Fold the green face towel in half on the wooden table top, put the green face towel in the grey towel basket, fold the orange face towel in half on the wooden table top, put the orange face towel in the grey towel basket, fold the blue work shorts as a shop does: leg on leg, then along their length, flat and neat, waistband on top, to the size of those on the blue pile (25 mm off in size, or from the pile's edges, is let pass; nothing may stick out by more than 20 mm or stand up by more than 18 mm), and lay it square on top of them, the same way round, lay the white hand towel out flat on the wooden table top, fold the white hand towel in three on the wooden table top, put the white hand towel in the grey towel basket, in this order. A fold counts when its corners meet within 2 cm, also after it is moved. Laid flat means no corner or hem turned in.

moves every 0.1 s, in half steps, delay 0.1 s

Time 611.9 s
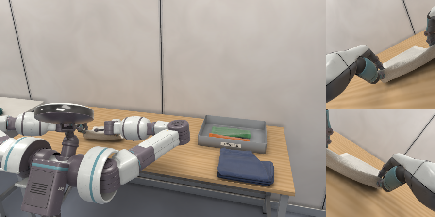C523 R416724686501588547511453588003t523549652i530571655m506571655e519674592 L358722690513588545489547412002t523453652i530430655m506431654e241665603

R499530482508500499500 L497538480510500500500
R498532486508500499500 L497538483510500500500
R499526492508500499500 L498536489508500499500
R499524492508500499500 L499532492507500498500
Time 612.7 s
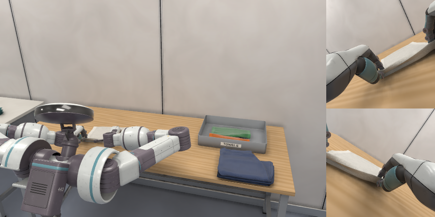C523 R416733682502583556511444582002t523549652i530572655m506572655e520683591 L357735685514583554490556418002t523453652i530430655m506431654e240672603

L500500500
hold
Rt500510497i499491497m500496498 Lt500490497i499509497m500503499
Rt500508497i500492497 L500500500t499492498i499507497m500502499
R500498500t500507498i500493498 L498498499t499493498
R500496497t500504499i500495498m500497499 L500496497t499496499i500505498m500501500
Rt499499500i500499499m500500499 L500496497t499500500i500501499m500499500
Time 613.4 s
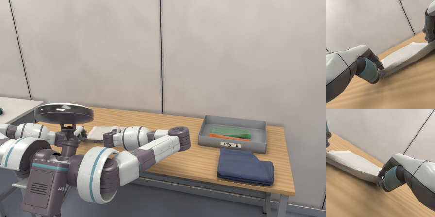C523 R416733682502583556511444582003t523549652i530572655m506572655e520684591 L358735685514582555490556418002t523453652i530430655m506430654e240673603

R500496497t499494501i500502500m500503500 L500496497t499505501i500496500m500496500
Rt499495501i500501500m500501500 Lt499504501i500498500m500497500
R500494497t499492501i500505500m500505500e500490500 L500494497499500502500t499507501i500495500m500494500
R500494497t499496500i500502500m500501500 L500492497497500500500t499503500i500499500m500498500e496504495
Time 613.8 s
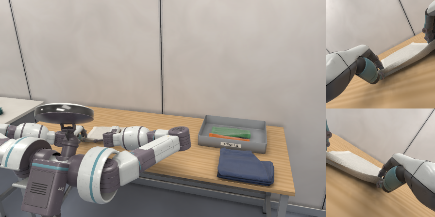C523 R416732682502583556511444582009t522544653i530573655m506573654e520683591 L357734684514582555490556418009t522456653i530427655m506427654e239672603

R500490497497500500500t500495500i500504500m500504500 L500490497497500500500t500504500i500496500m500496500e496504495
R500494497t500499500i500501500m500501500 L500494497496500499500t500501500i500499500m501500500e498502496
R500490497497500500500t500496500i500504500m500504500 L500492497t500504500i500496500m500496500e500496497
R500492497494500501500t500499500i500501500m500501500 L500492497497500500500t500501500i500499500m500499500
